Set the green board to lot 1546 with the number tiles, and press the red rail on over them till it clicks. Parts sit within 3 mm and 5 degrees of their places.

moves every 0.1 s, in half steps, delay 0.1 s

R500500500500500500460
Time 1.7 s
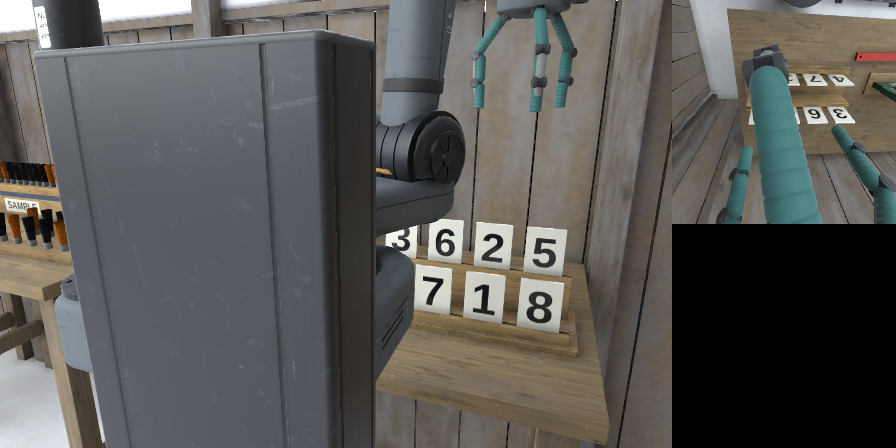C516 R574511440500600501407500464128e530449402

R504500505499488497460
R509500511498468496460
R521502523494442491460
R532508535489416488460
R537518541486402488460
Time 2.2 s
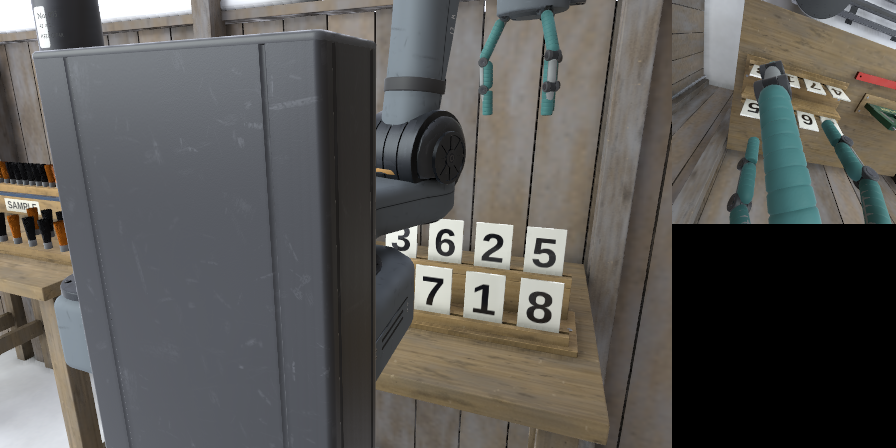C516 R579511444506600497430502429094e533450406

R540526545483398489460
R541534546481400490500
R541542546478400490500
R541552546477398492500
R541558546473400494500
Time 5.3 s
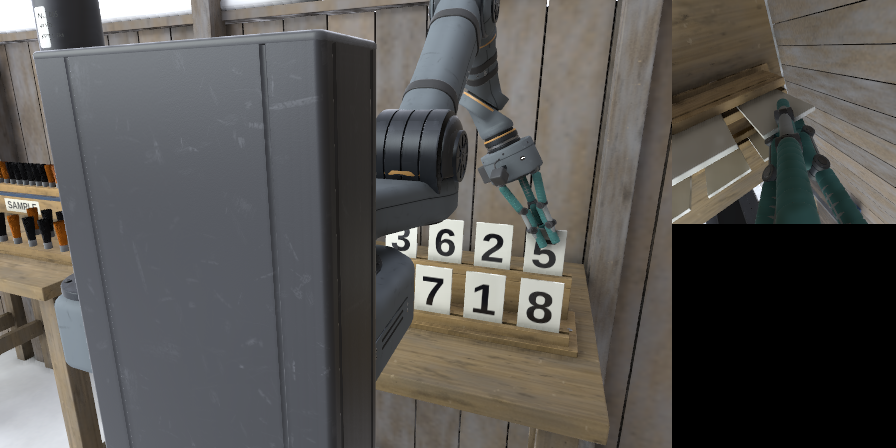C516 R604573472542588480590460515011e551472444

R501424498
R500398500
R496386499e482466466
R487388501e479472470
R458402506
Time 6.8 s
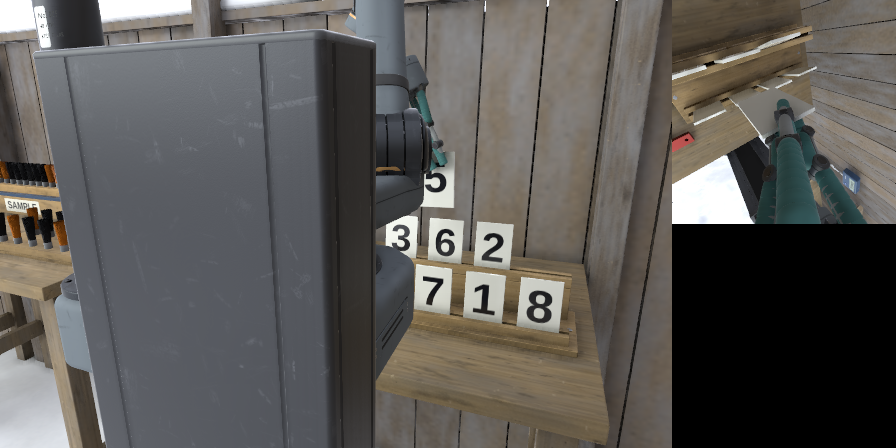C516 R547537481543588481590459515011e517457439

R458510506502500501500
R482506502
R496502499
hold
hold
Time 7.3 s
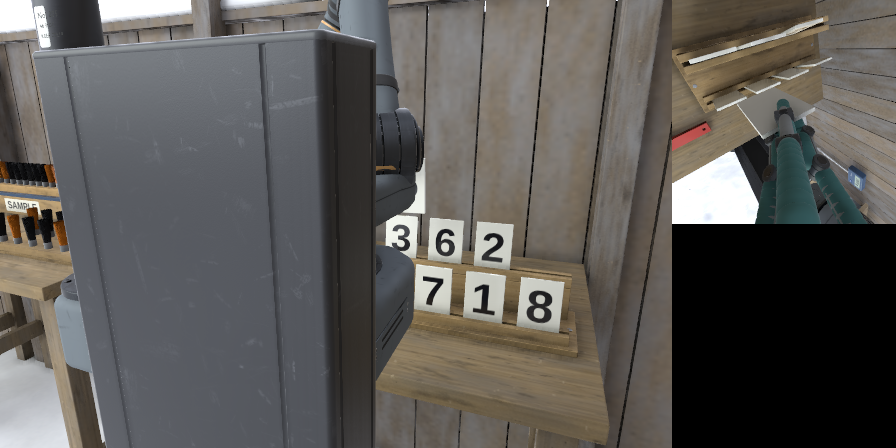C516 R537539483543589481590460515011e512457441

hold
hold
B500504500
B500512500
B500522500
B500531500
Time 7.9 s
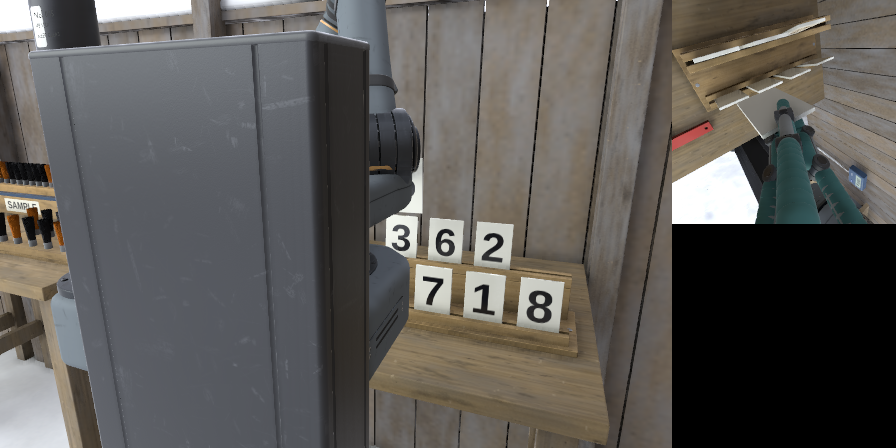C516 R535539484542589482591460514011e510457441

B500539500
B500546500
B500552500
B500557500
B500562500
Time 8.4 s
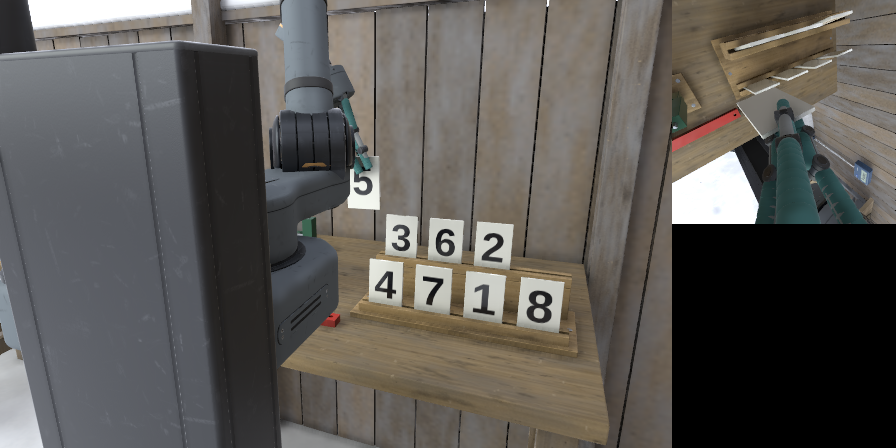C516 R512539494542589481590460515011e490457450

B499566500
B499569500
B500570501
B500570501
B500569500
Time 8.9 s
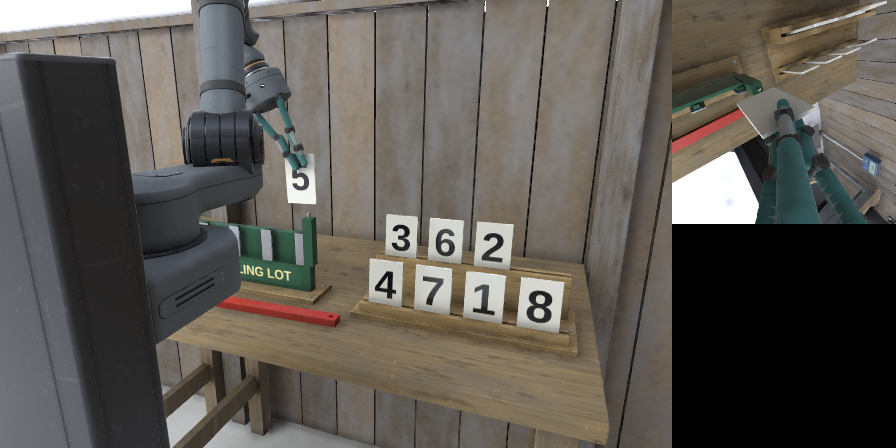C516 R478539509543589482590460515011e457457465

B500567500
B500564500
B500559500
B500554500
B500548500
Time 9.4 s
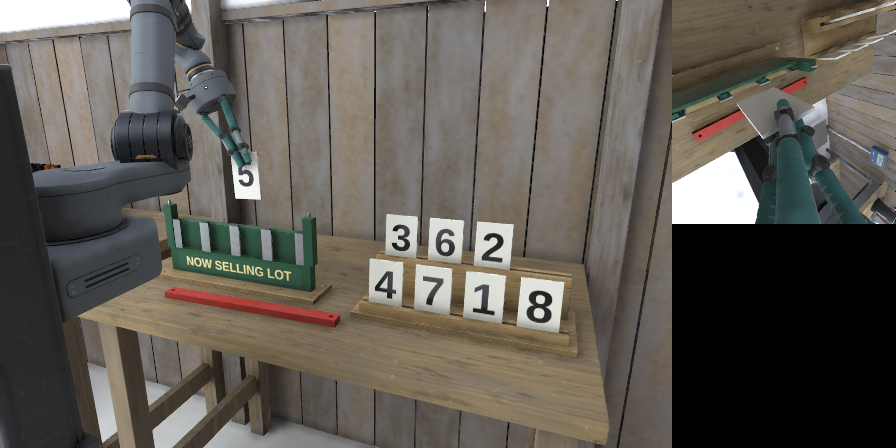C516 R444539524543588481590459515011e419457482

B500541500
B500533500
B500524500
B500516500
B500508500
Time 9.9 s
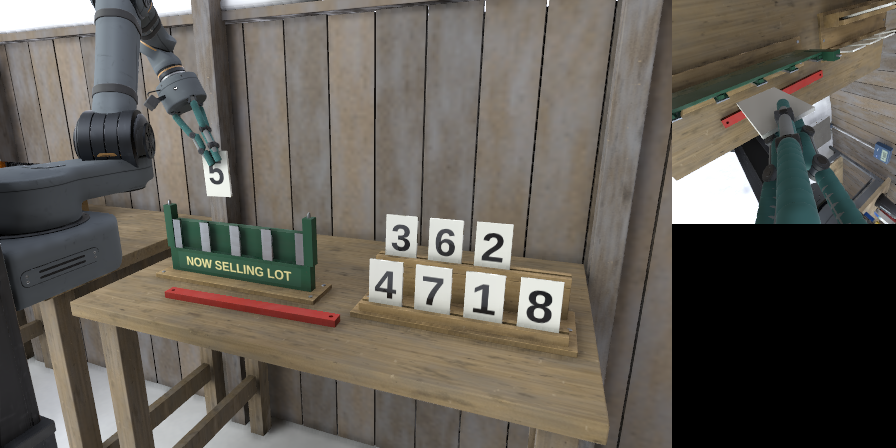C516 R429539531543588481590459515011e404457489

hold
hold
hold
hold
hold
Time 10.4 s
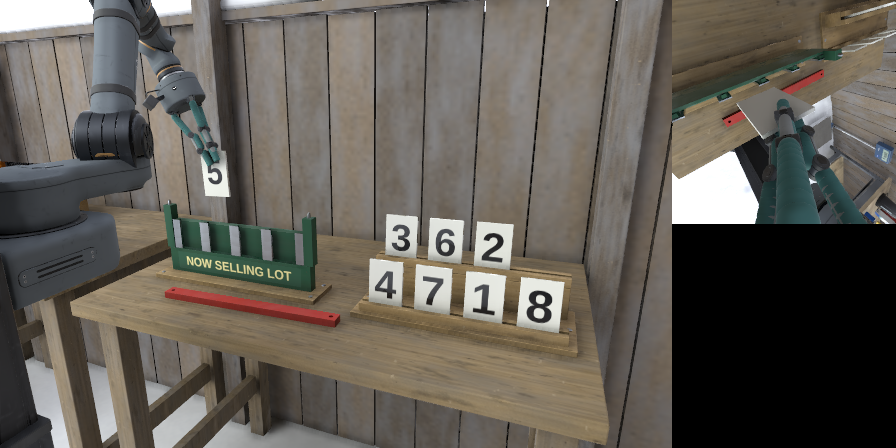C516 R429539531542589481590460515011e404457489

R501524498501500503500
R505550496501500506500
R505568496501500506500
R501572498
R498562499
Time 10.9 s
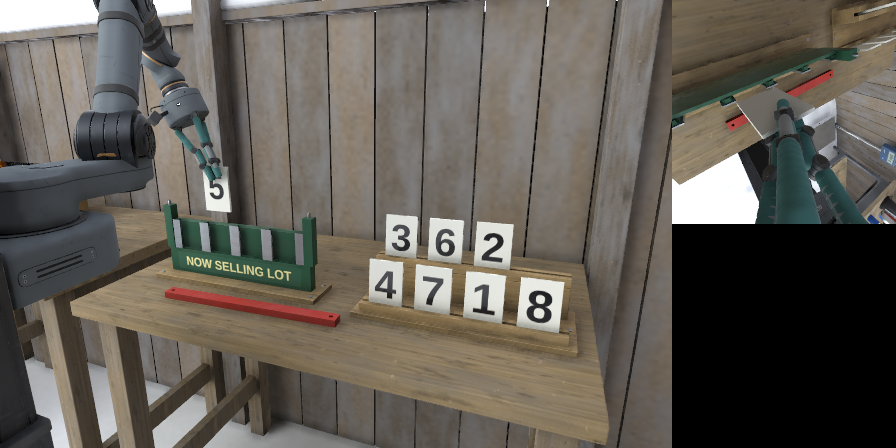C516 R430551530540590481591462514011e405459491

R497548501
R498550499
R498560499
R498564499
R497560501
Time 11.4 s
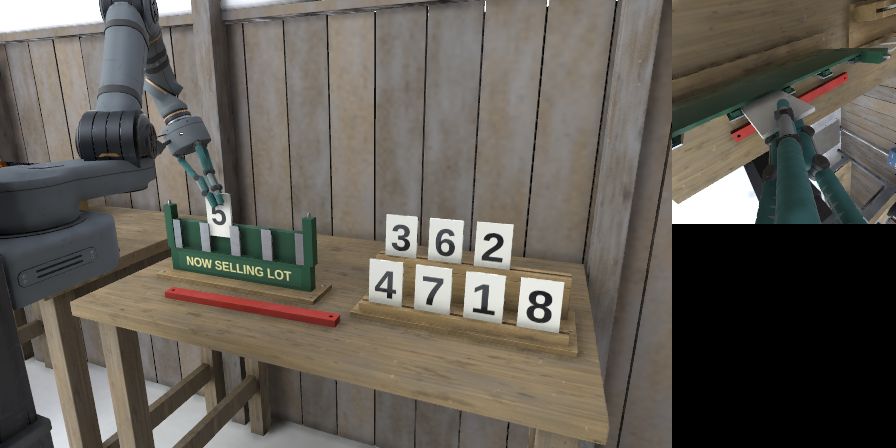C516 R429568530541590482591462514011e405464498

R497546501
R498530499
hold
R496502499
hold
hold
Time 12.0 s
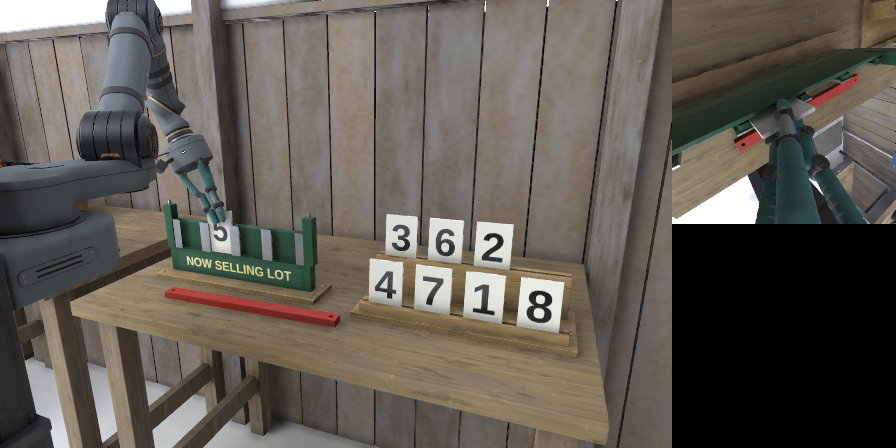C516 R430575530540590482591462514011e405468502

R496500499499500502540
R496498499499500502540
R497498501500500500540
R502492501500500500536
R503478499
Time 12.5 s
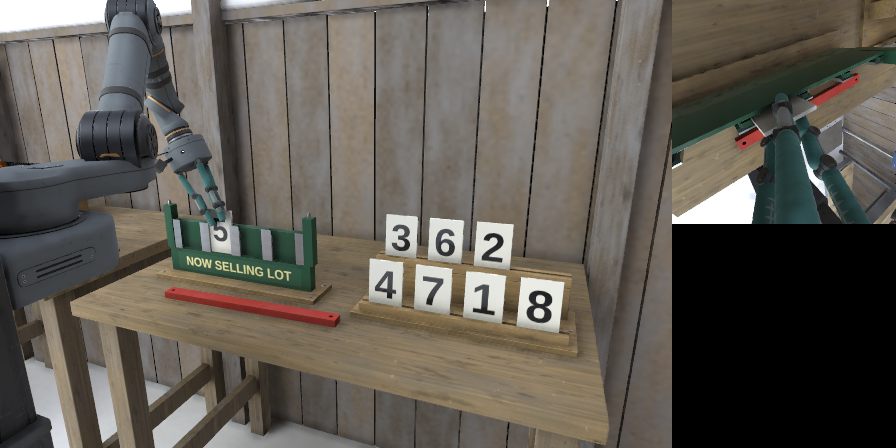C516 R429574530540590482591462515034e405467501

R504460498
R515436491
R535424480
R570442462499502497500
R602472447
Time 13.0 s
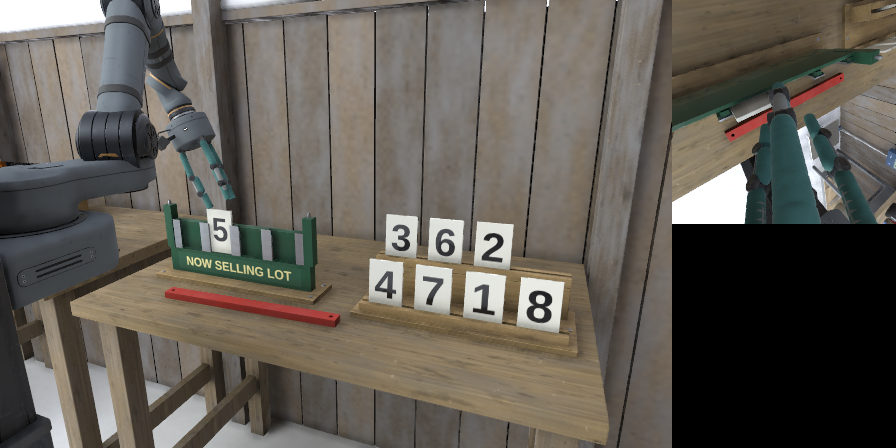C516 R437559526540590482591462514054e409460491

R616492440497500498500
R617498438497500498500
R614500436498500496500
R613500438
R614500439499500497500
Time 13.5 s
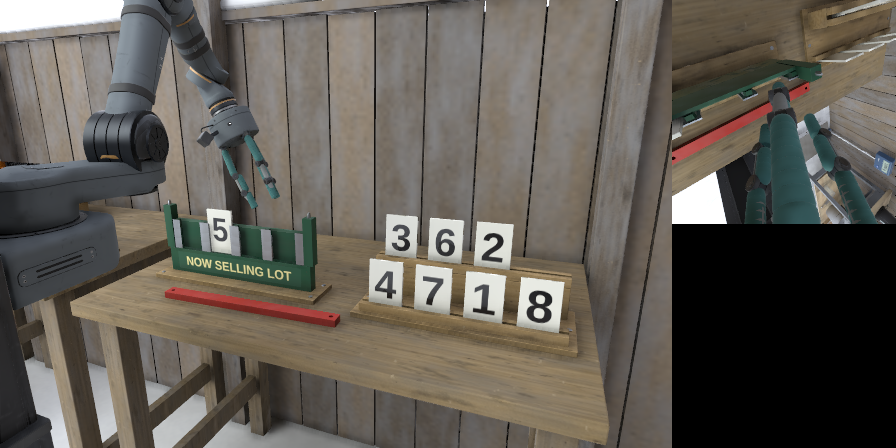C516 R468559509542589481591461515054e426457478

R614500439499500497500
R614500439498500496500
R614500439
R614500439499500497500
R614504439501500496500
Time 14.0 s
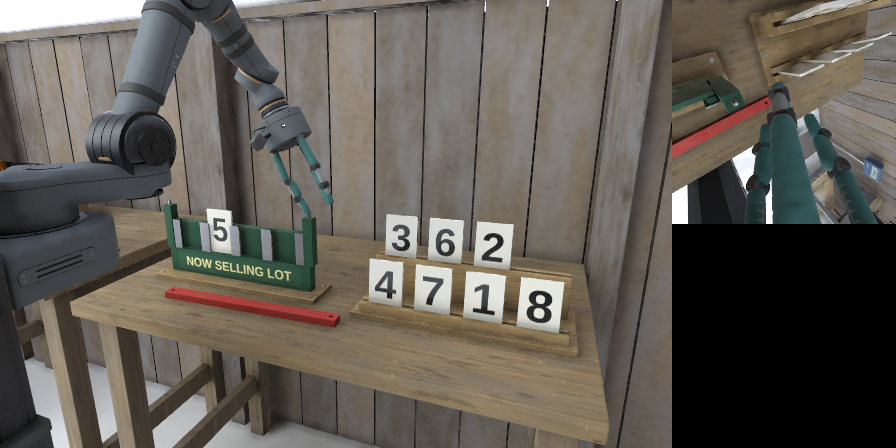C516 R499559493543588480590460515054e441458469

R611520441
R600540446498500496500
R581560457
R559576472
R534584484
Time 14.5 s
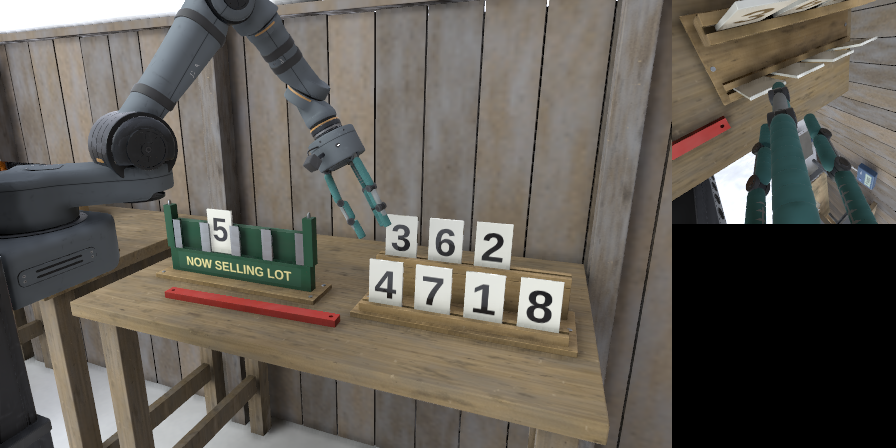C516 R523571479544587479590458515054e459466466

R518582490
R507562500
R501540503
R498520503
R497506501
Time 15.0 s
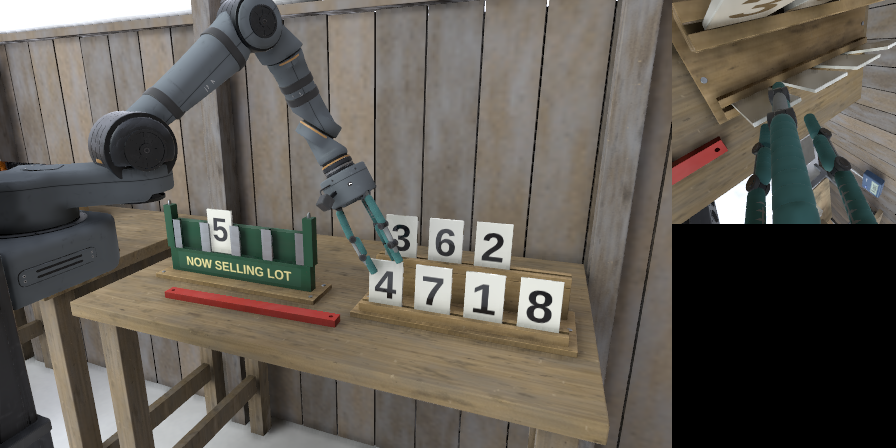C516 R526586478545587479589458515054e466475470

R500500500501500498500
hold
hold
R498512499500500500460
R498524496502500501460
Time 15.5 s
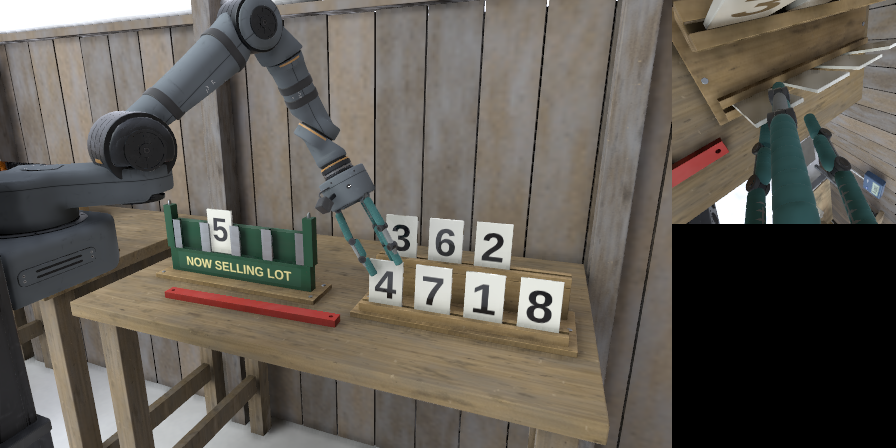C516 R526587478546587479589457515054e466475470

R498524496502500501460e511518495
R498516499500500500460
R500506500500500500460
R499502502500500500466
hold
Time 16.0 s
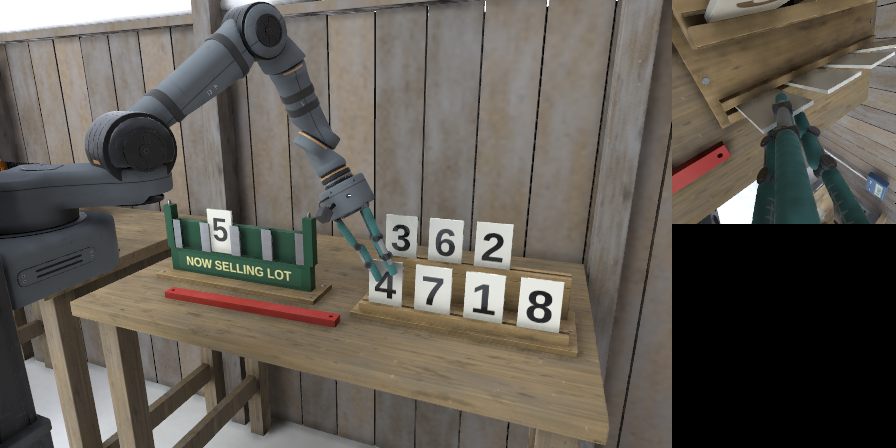C516 R526590477545587479589457515021e468478470

hold
R501500498
hold
hold
hold
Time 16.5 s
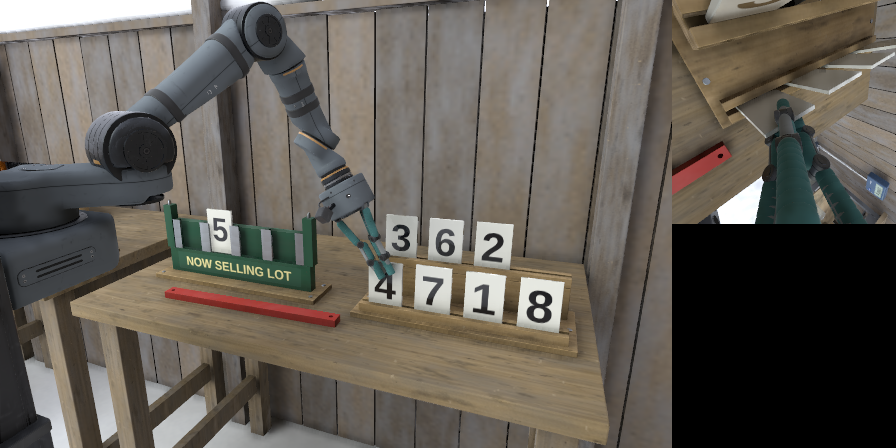C516 R526590477545587479589457515011e468478470

R500480500
R497454501
R491422503
R481398511
R460388524
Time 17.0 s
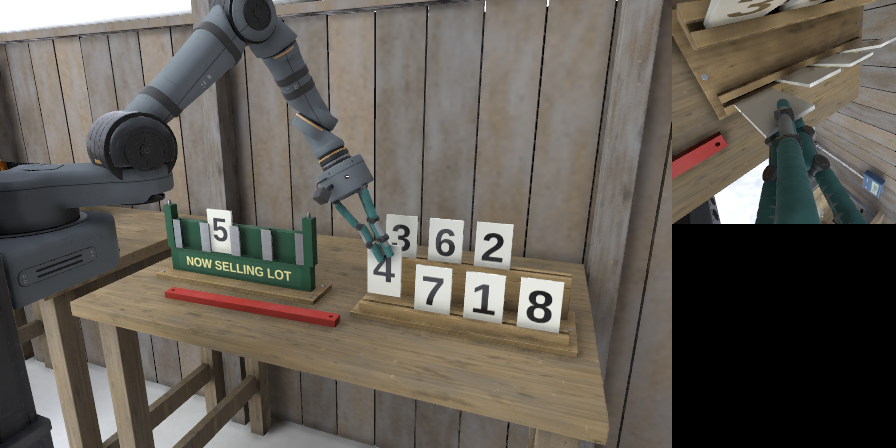C516 R525578478546587480589457515011e464471467

R439390534
R428392541
R423398545
R417408550
R409420555
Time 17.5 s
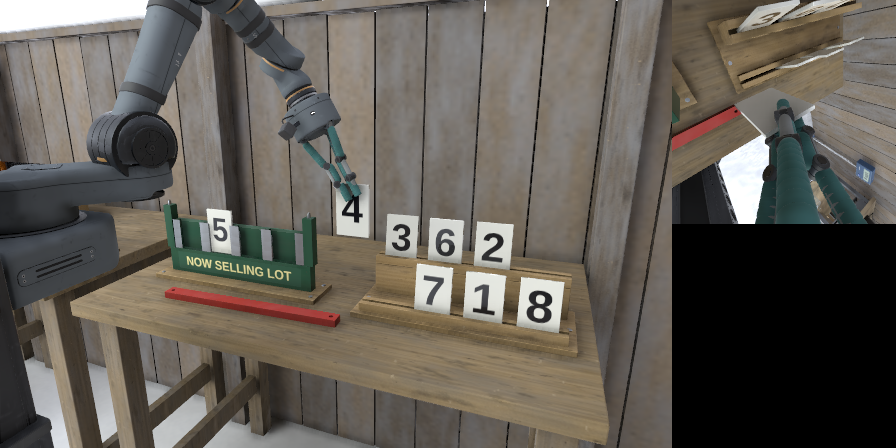C516 R505547489545587480589457515011e440455462

R398436560
R392452563497500501500
R387472567
R383486569
R383494569
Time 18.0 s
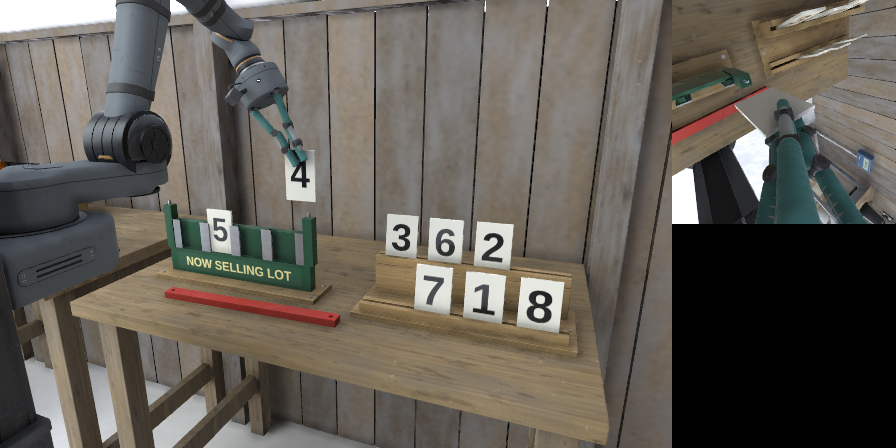C516 R476536506545587479589457515011e424452469

R385502566
R399518558
R419536547
R446556531
R470566516
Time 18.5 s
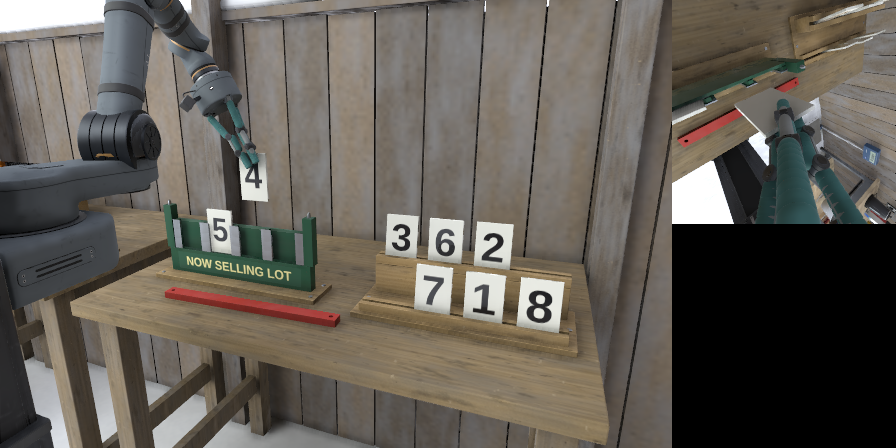C516 R451543520546586478589457515011e414455482

R488558507
R497538501
R501518498
R501506498
hold
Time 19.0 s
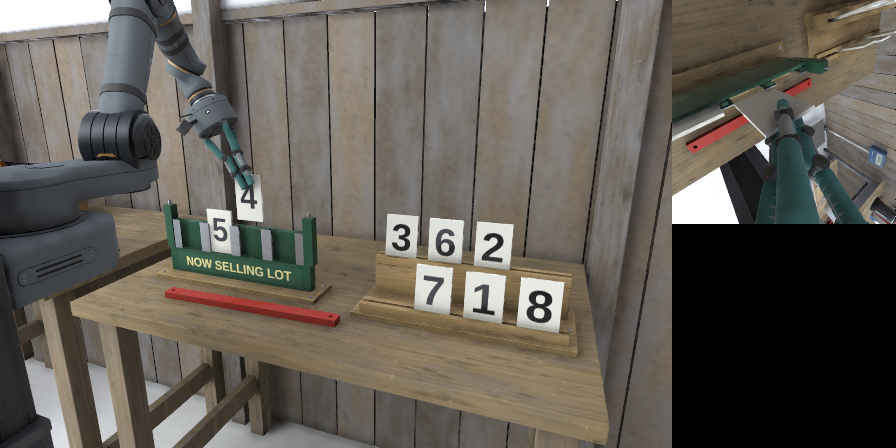C516 R450552521545587479589457515011e414457486

hold
R498510503
R497522505
R498530503e508512510
R499534502502498501500
R501546498
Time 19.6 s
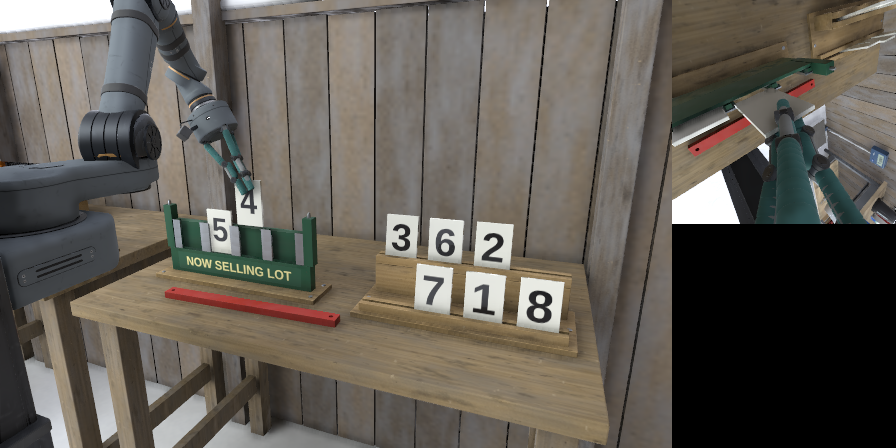C516 R450557522546586479589457516011e415460489

R498558499
R499564502
R499562502
R498546499
R498528499
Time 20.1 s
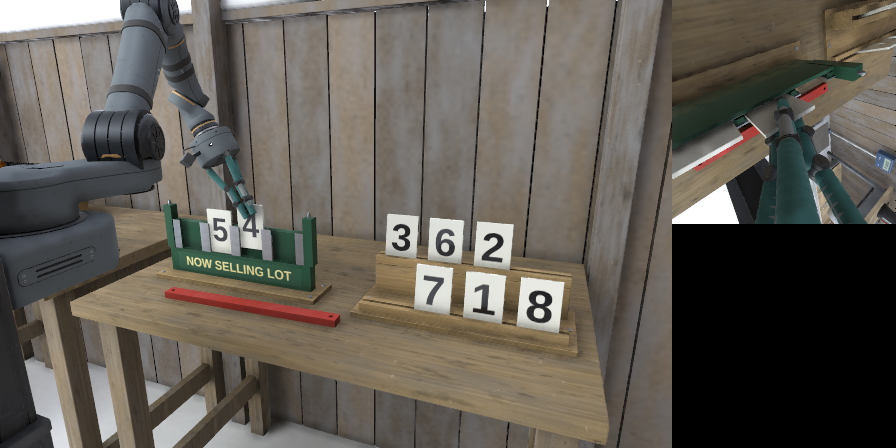C516 R450573522545587479589457516011e415466497

R498512499
hold
hold
R499500502499500502540
R500500500499500502540
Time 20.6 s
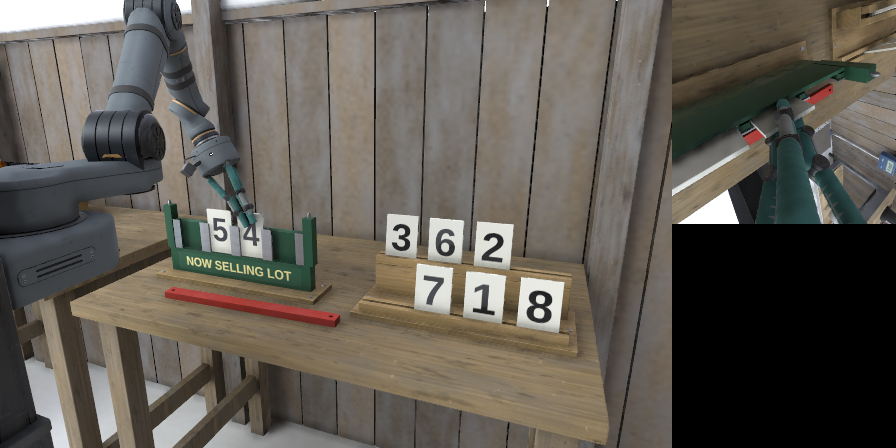C516 R450575521545587480589457516011e415467498

R500498500500500500540
R500492500500500500536
R500478500
R503458499
R509432497
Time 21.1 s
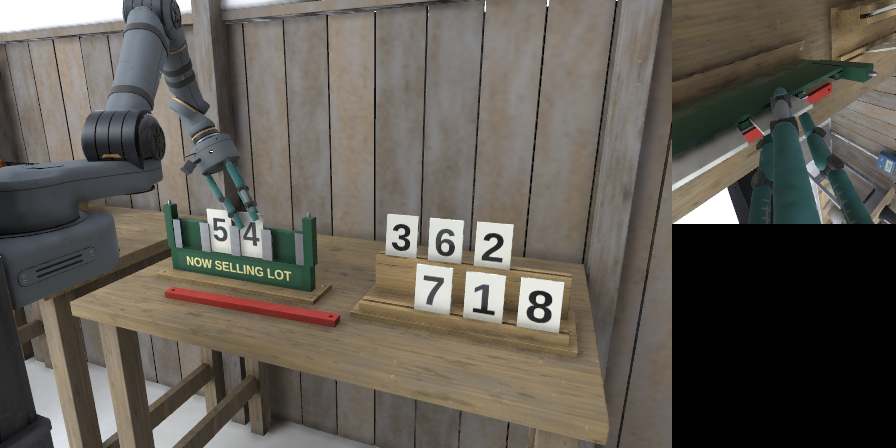C516 R450571521545587480589458516049e415464495

R523412494
R558420485499502497500
R592442477
R615468471
R627486467498500496500
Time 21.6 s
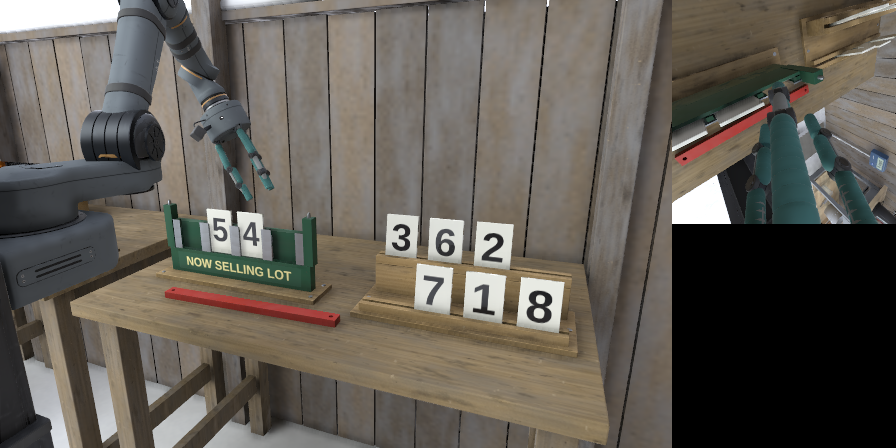C516 R464553518545587480589457515054e423458483

R630496466
R627496467498500496500
R629494468
R629496468501500496500
R629496468501500496500
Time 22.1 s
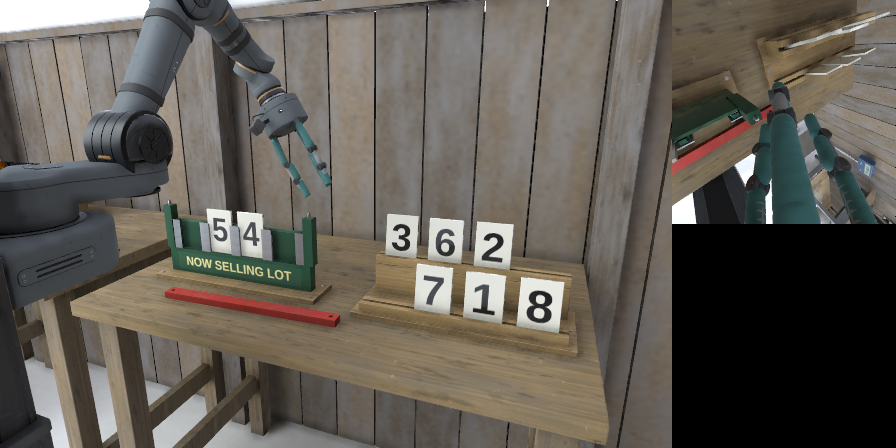C516 R495551510546586478588456516054e437460480

R626496468
R628494469501498496500
R629496468499498494500
R629498468499500494500
R625504470
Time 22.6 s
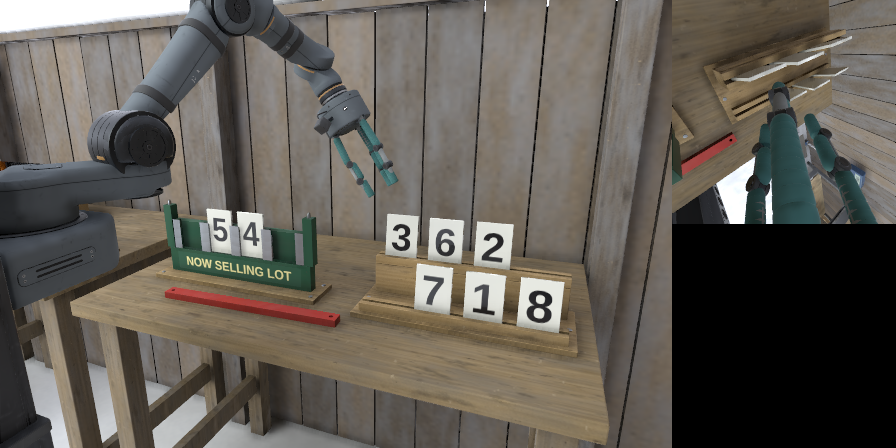C516 R533550500548585477587454516054e460471477

R616524473501500496500
R599548477
R570568484501498496500
R540576493
R518562502
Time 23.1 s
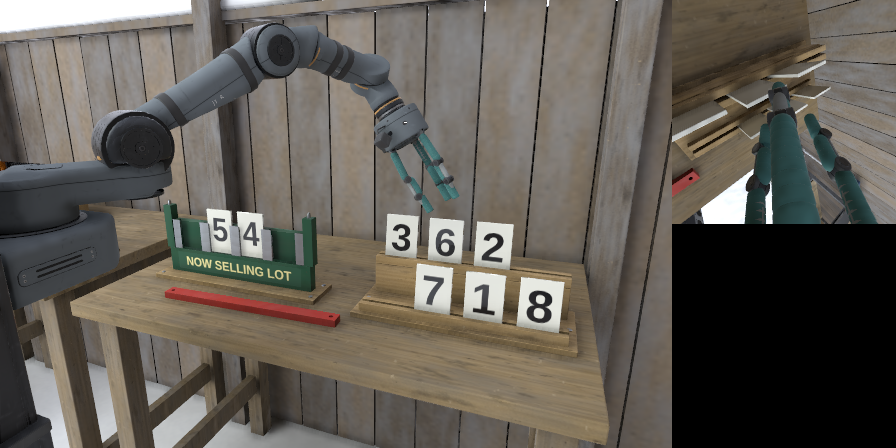C516 R559561493550584477587453516054e475489477

R504542505
R499520504
hold
hold
hold
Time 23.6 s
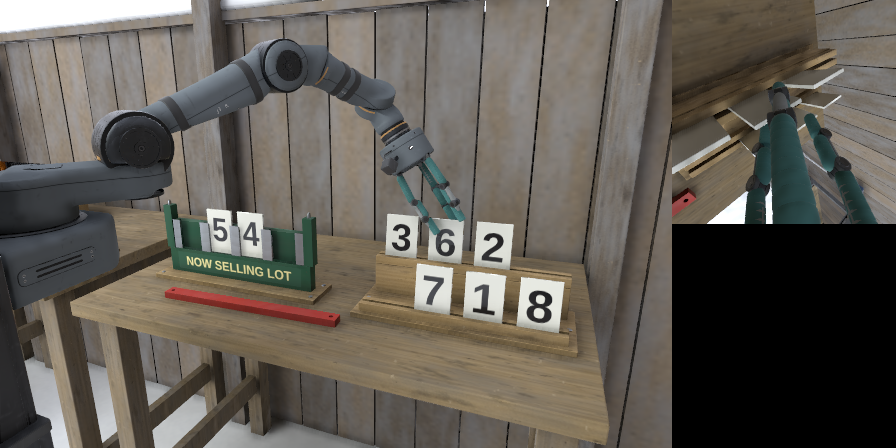C516 R560569493551583477586452516054e476491477

R497516498500500500460
R495528497498500499460
R497526498498500499460
R499514502500500500460
R500506500500500500460
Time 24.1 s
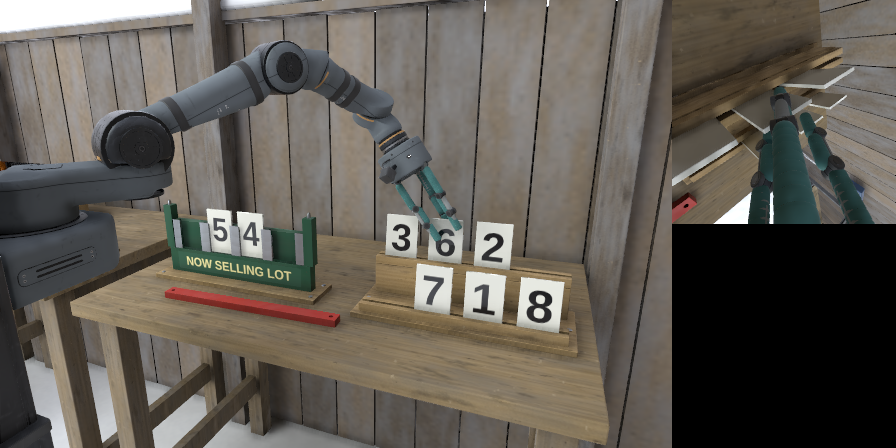C516 R559573493551583477586452517037e476492478

R501502498500500500467
hold
hold
hold
hold
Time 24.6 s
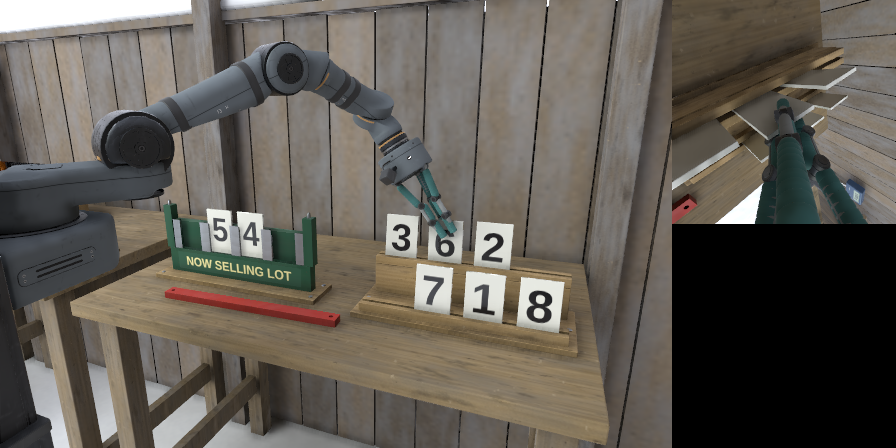C516 R559574493551583477586452517012e476493478

R500480500
R500458500
R500426500
R499402502
R496388502
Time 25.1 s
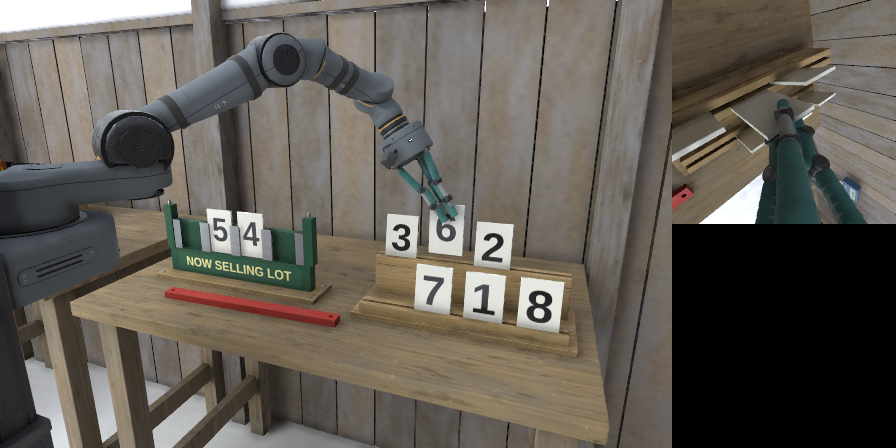C516 R559559493551583477586452517011e474487476

R490390501
R464402507
R432422515
R398454524e430426494
R377482527
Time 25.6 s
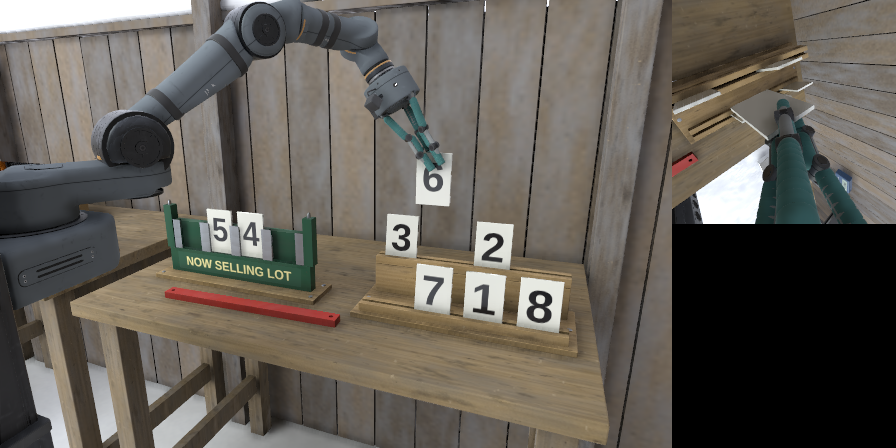C516 R546536496552583478586451517011e462473475

R371498525
R371502528
R370502530
R369502528
R369502528
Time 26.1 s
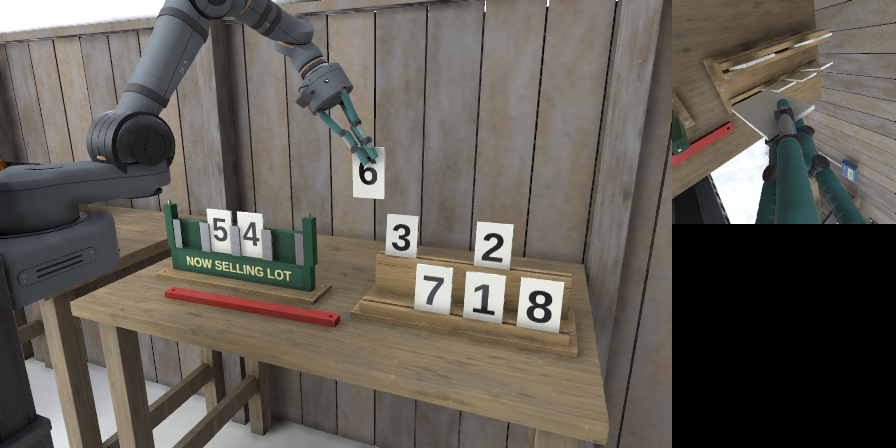C516 R512536503552582477585451517011e441459474

R370502530
R371502528498502503500
R374506527
R391522524
R414540518
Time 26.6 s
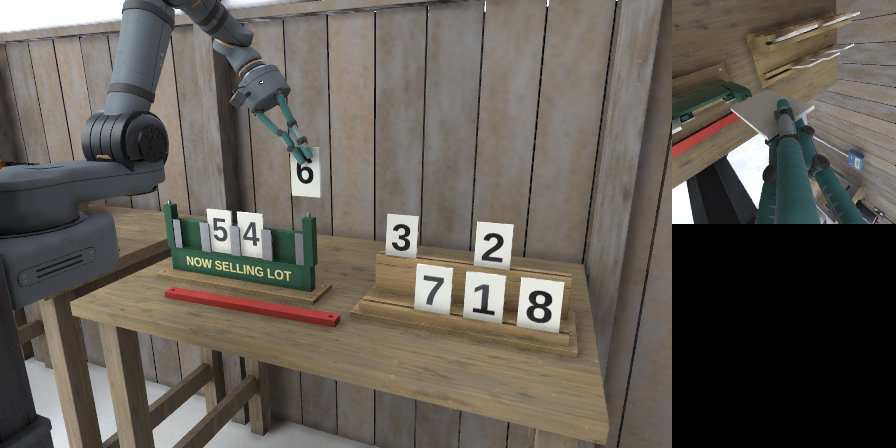C516 R479537511551583477586452517011e424455476

R445558511
R471566507
R488556504
R494538501
R498518499
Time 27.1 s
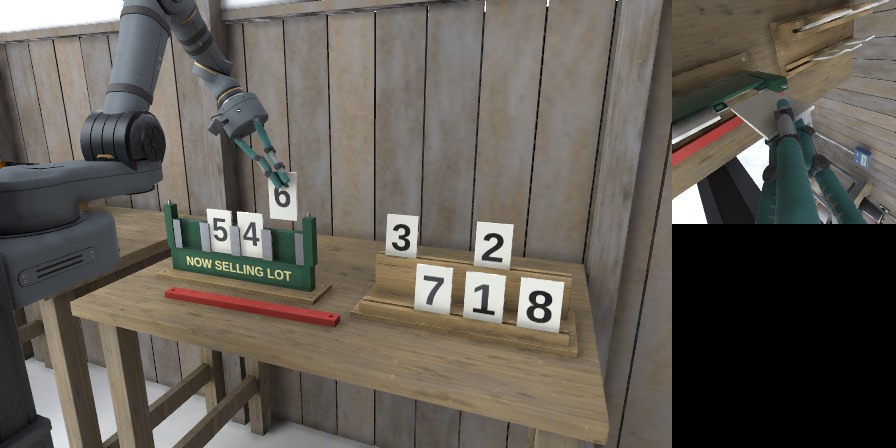C516 R471551513551583476586452517011e422457482

hold
hold
hold
R498512499501500498500
R498526499
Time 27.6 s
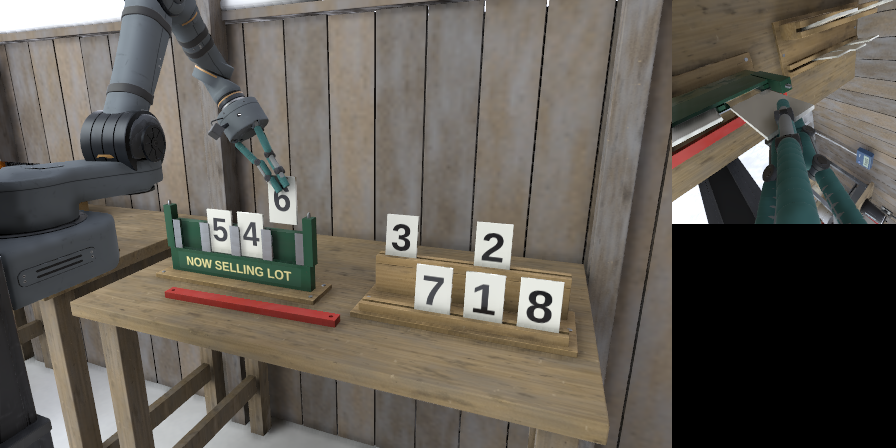C516 R471553512551583476586452516011e422458483

R499532502501498498500
R500536500
R498546499
R498558499
R500562500
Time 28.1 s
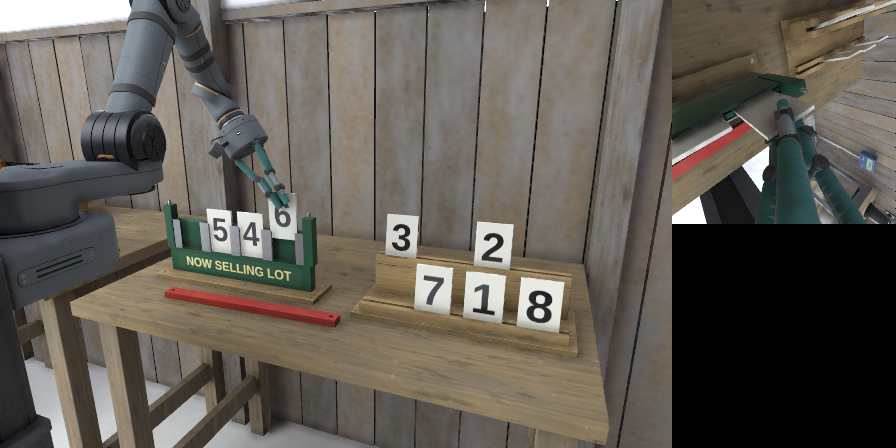C516 R471563512552582477585451517011e423460488

R500560500
R498546499
R498530499
R498514499
hold
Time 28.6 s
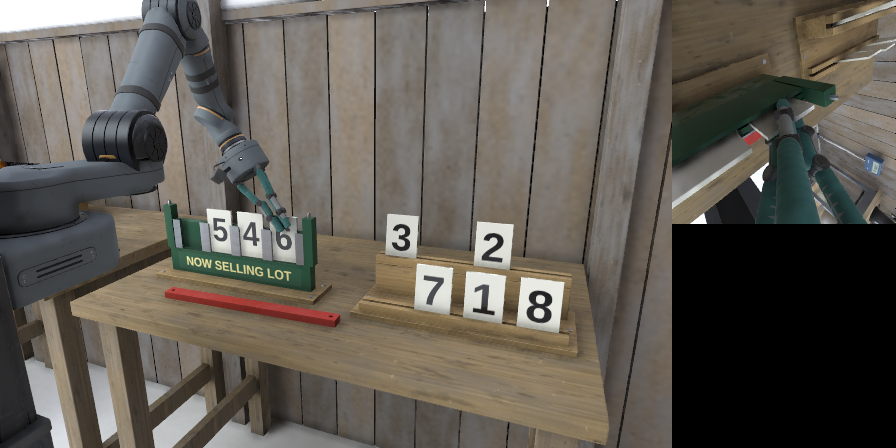C516 R471575512552582477586451517011e425467495

hold
R500502500499500502540
R500500500499500502540
R500500500500500500540
R500494500500500500539
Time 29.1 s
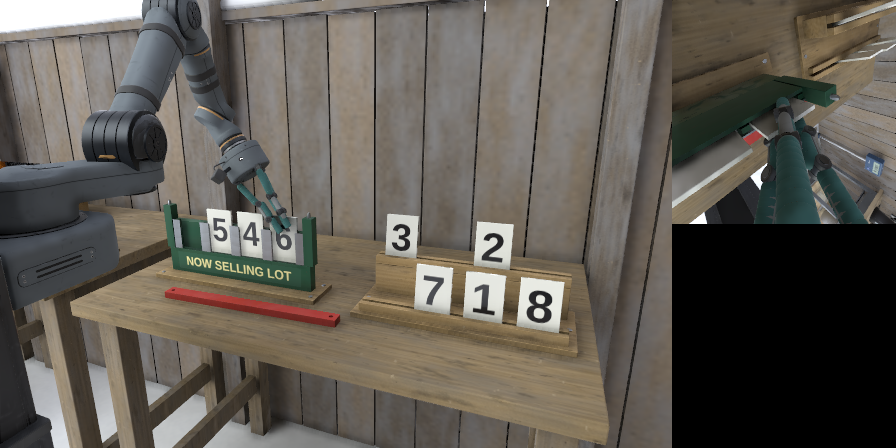C516 R471575512551583477586451517019e425467495

R500476500
R503456499
R517434489
R539424478
R574444460e537478436
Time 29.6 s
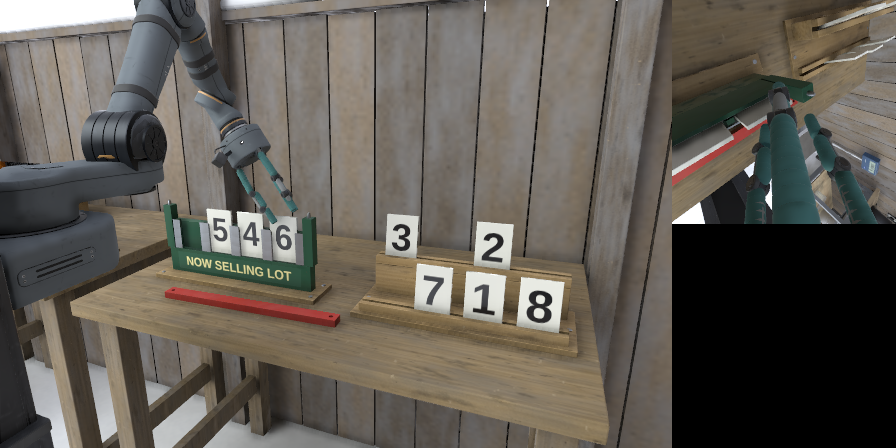C516 R474562510551583478586452517054e426460486

R604474444
R621494436499500502500
R620498438
R616498437502500501500
R617498436
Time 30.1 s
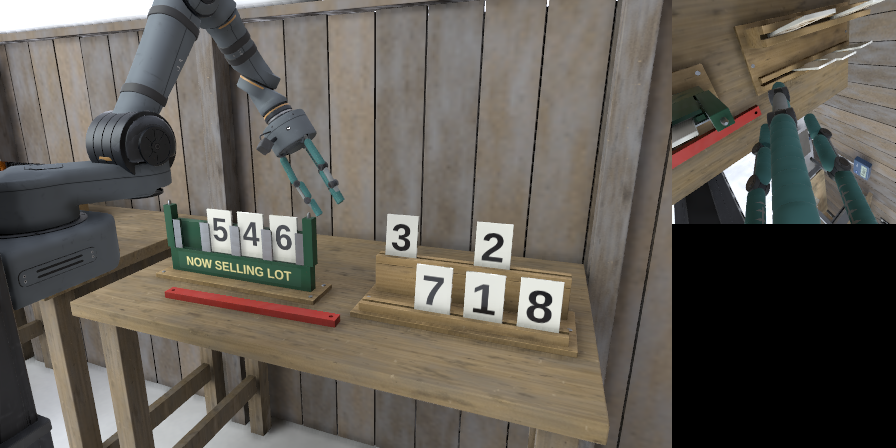C516 R501559496550584477587453517054e439459475

R619500435
R620500438
R617500438500500500500
R617500438
R618500437
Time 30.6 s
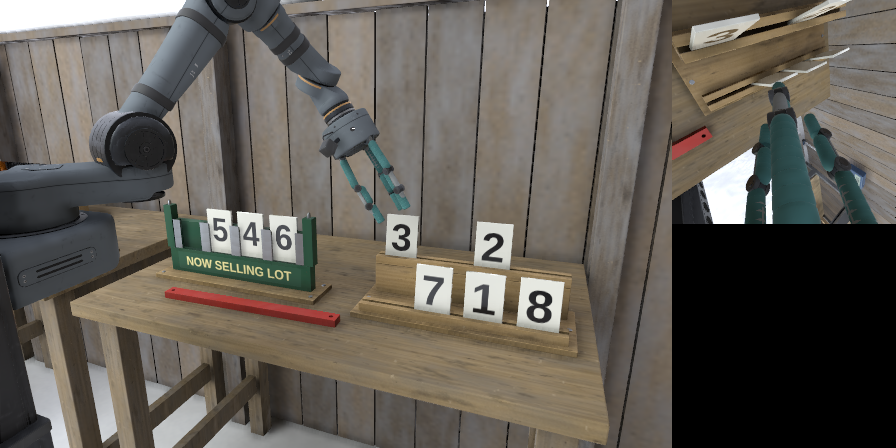C516 R536559477549584477587454516054e460465463

R620504438503500499500
R616518440
R610536443
R587560455
R564576468
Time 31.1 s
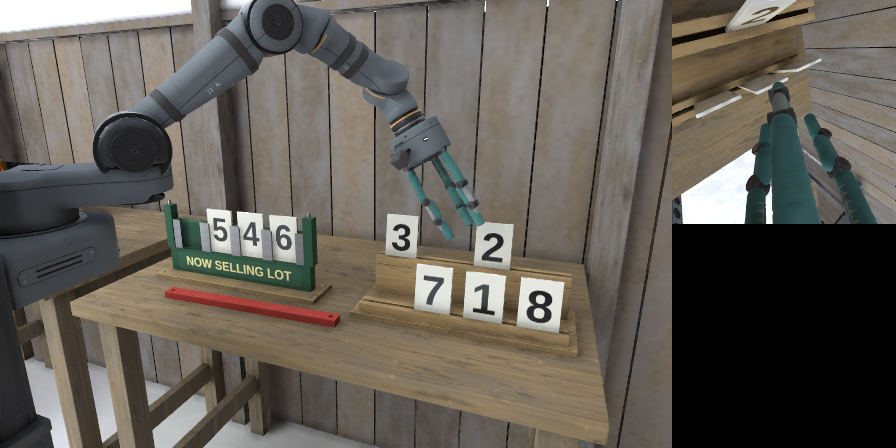C516 R565566461548585478588455516054e480480456

R540584483
R523584491501500498500
R511568498
R504544501
R501520503
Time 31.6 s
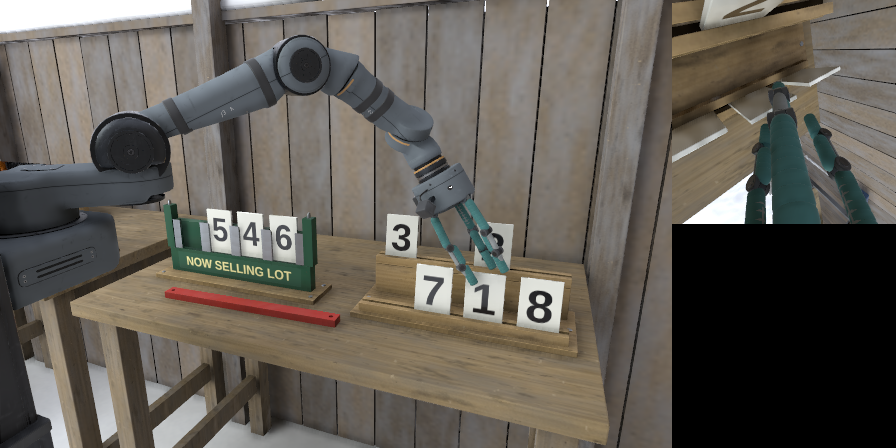C516 R571584458548585478588455515054e487492455

hold
R499500502
hold
R500504500500500500460
R499516497500500500460
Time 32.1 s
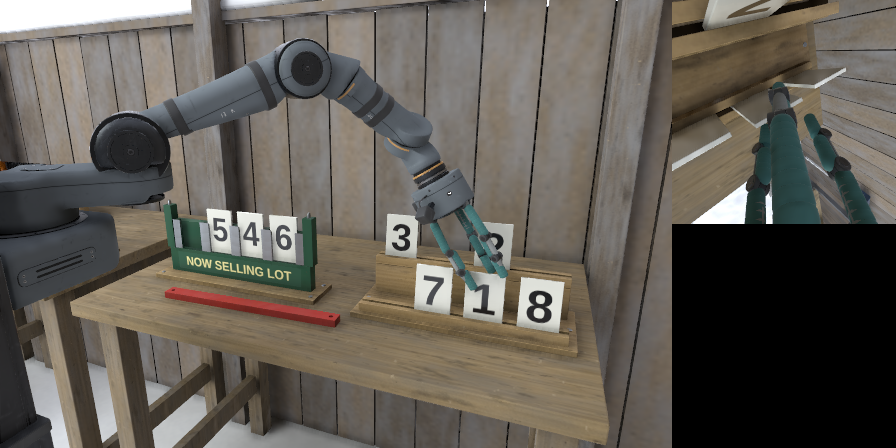C516 R571586458548585478587454516054e487494456

R499528494500500500460
R498526496500500500460
R498518499500500500460
R500506500500498500466
hold
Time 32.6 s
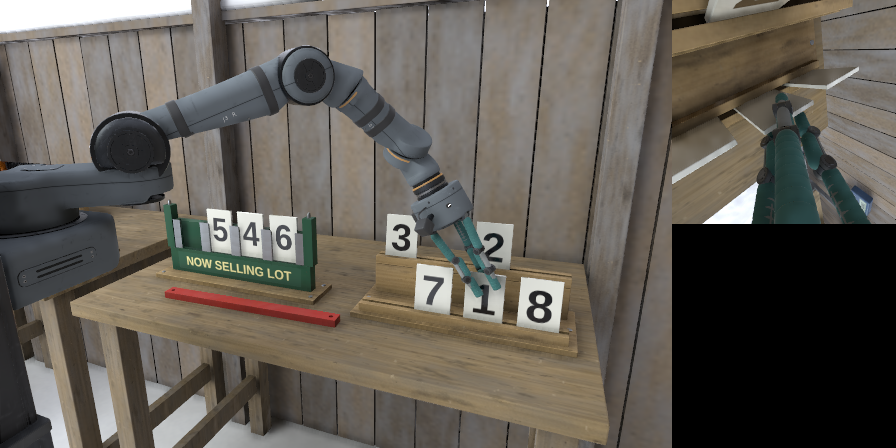C516 R571591457548585478587454516021e488496456

hold
hold
R500480500
R500456500
R500424500
